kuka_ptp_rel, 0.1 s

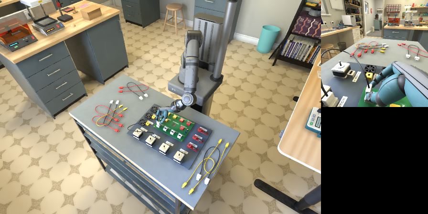R joints -36 26 -5 112 116 -57 7, 509 94 911, 68 -1 -73, -8 -99 -6, 4, tips 8 28 104, 13 52 105, 6 38 52. Torso joints 510. Base. Camera 1009 553 1758, -51 -45 -73, -62 78 -5

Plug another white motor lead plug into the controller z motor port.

PTP_REL {A1 -0.01, A2 -0.25, A3 -0.01, A4 0.33, A5 -0.07, A6 0.03, A7 0.09}
GRIP(0.0)
